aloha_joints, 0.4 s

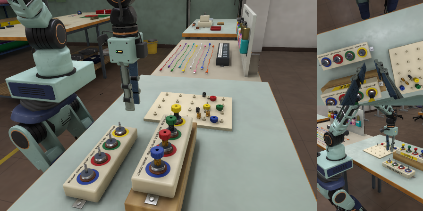R joints 79 36 70 114 -39 59 10, 420 -173 994, 1 0 -100, 0 100 0, 33. Torso joints 368. Base. Camera 661 -720 1277, -26 85 -46, 96 27 -3
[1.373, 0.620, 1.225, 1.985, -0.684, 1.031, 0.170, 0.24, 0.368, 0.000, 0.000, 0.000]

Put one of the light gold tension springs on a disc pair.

[1.055, 0.700, 1.137, 1.805, -0.710, 1.108, 0.338, 0.17, 0.368, 0.000, 0.000, 0.000]
